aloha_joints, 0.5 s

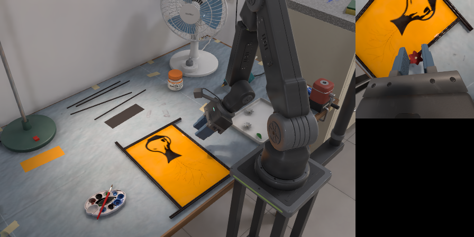R joints 26 38 131 86 41 17, 304 -18 73, 39 54 -75, 81 -58 0, 29. Camera -298 627 861, 57 -51 -64, -67 -74 0
[0.457, 0.655, 2.288, 1.509, 0.719, 0.302, 0.31]

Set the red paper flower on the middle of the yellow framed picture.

[0.153, 0.734, 2.329, 1.861, 0.711, 0.115, 0.29]
